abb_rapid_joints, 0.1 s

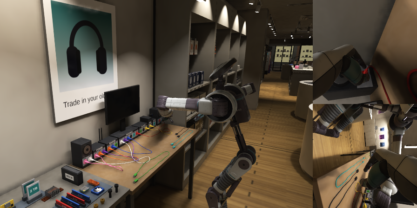R joints 98 104 -101 129 149 -47 -151, 417 -342 138, 61 44 -66, -50 86 12, 16, tips 21 33 153, 23 84 155, 9 54 92. L joints 109 -1 -117 74 13 -25 39, 822 -337 55, 74 -6 -67, -2 99 -12, 11, tips 21 -36 153, 23 -80 155, 9 -55 86. Torso joints 487. Base. Camera -318 1760 835, 49 -84 -24, -86 -50 1
T_ROB_R: MoveAbsJ [97.7,104.3,-101.0,128.6,148.7,-47.0,-151.2], vmax, fine, tool0;
T_ROB_R: g_MoveTo 15.9;
T_ROB_R: Set_thumb [21.0,32.6,153.1];
T_ROB_R: Set_index [23.2,83.6,154.5];
T_ROB_R: Set_middle [8.8,54.2,92.4];
T_ROB_L: MoveAbsJ [108.9,-1.4,-117.0,74.0,12.8,-25.0,38.9], vmax, fine, tool0;
T_ROB_L: g_MoveTo 11.2;
T_ROB_L: Set_thumb [21.4,-35.6,152.7];
T_ROB_L: Set_index [23.2,-79.8,154.7];
T_ROB_L: Set_middle [8.7,-54.6,85.9];
Set_torso [487.1];
Set_base [0.0,0.0,0.0];

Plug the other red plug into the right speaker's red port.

T_ROB_R: g_MoveTo 16.1;
T_ROB_R: Set_thumb [21.3,32.3,153.1];
T_ROB_R: Set_middle [8.8,54.2,92.6];
T_ROB_L: g_MoveTo 7.1;
T_ROB_L: Set_thumb [21.4,-39.5,152.7];
T_ROB_L: Set_index [23.2,-75.8,154.7];
T_ROB_L: Set_middle [8.7,-54.5,93.2];
